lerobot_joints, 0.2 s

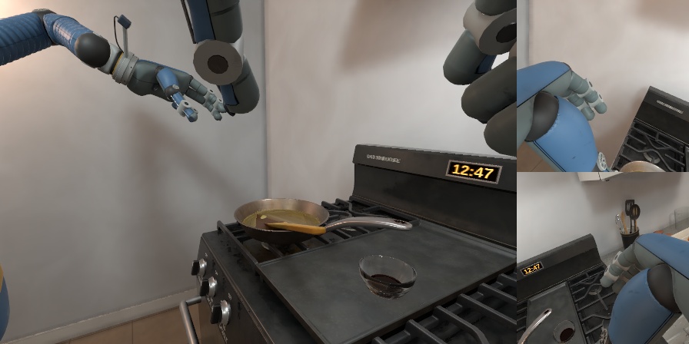R joints 157 -8 -46 141 -62 59 100, 557 -419 351, 47 54 -69, 78 -63 4, 118, tips 27 2 198, 37 145 200, 7 148 200, -22 148 194. L joints 144 54 42 142 42 65 -22, 631 227 348, 54 -50 -68, -73 -68 -8, 121, tips 27 0 200, 41 -146 200, 11 -148 199, -19 -64 107. Torso joints 362. Camera 432 -551 325, 42 89 -20, 90 -43 -2
{"right_j1.pos": 157.2, "right_j2.pos": -8.3, "right_j3.pos": -45.8, "right_j4.pos": 140.8, "right_j5.pos": -62.4, "right_j6.pos": 59.2, "right_j7.pos": 99.5, "right_grip.pos": 77, "right_thumb_x.pos": 26.7, "right_thumb_y.pos": 2.5, "right_thumb_z.pos": 198.1, "right_index_x.pos": 36.9, "right_index_y.pos": 145.0, "right_index_z.pos": 199.7, "right_middle_x.pos": 7.1, "right_middle_y.pos": 147.8, "right_middle_z.pos": 199.5, "right_ring_x.pos": -21.9, "right_ring_y.pos": 148.0, "right_ring_z.pos": 193.7, "left_j1.pos": 143.7, "left_j2.pos": 54.4, "left_j3.pos": 42.3, "left_j4.pos": 142.0, "left_j5.pos": 41.7, "left_j6.pos": 64.6, "left_j7.pos": -21.8, "left_grip.pos": 79, "left_thumb_x.pos": 26.7, "left_thumb_y.pos": 0.3, "left_thumb_z.pos": 199.8, "left_index_x.pos": 41.2, "left_index_y.pos": -146.2, "left_index_z.pos": 199.6, "left_middle_x.pos": 10.8, "left_middle_y.pos": -147.7, "left_middle_z.pos": 199.5, "left_ring_x.pos": -18.5, "left_ring_y.pos": -64.3, "left_ring_z.pos": 106.9, "t1.pos": 362.2}

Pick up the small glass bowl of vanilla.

{"right_j1.pos": 155.0, "right_j2.pos": -5.8, "right_j3.pos": -46.8, "right_j4.pos": 138.7, "right_j5.pos": -64.4, "right_j6.pos": 64.7, "right_j7.pos": 88.9, "right_grip.pos": 63, "right_thumb_x.pos": 26.7, "right_thumb_y.pos": 14.4, "right_thumb_z.pos": 198.1, "right_index_x.pos": 36.9, "right_index_y.pos": 133.0, "right_index_z.pos": 199.7, "right_middle_x.pos": 7.1, "right_middle_y.pos": 135.8, "right_middle_z.pos": 199.5, "right_ring_x.pos": -22.0, "right_ring_y.pos": 136.0, "right_ring_z.pos": 193.7, "left_j1.pos": 141.1, "left_j2.pos": 51.7, "left_j3.pos": 41.6, "left_j4.pos": 141.4, "left_j5.pos": 31.6, "left_j6.pos": 60.6, "left_j7.pos": -25.6, "left_grip.pos": 76, "left_thumb_x.pos": 26.7, "left_thumb_y.pos": -3.7, "left_thumb_z.pos": 197.8, "left_index_x.pos": 42.2, "left_index_y.pos": -144.2, "left_index_z.pos": 199.6, "left_middle_x.pos": 10.8, "left_middle_y.pos": -143.7, "left_middle_z.pos": 199.5, "left_ring_x.pos": -18.6, "left_ring_y.pos": -64.3, "left_ring_z.pos": 106.7, "t1.pos": 362.2}
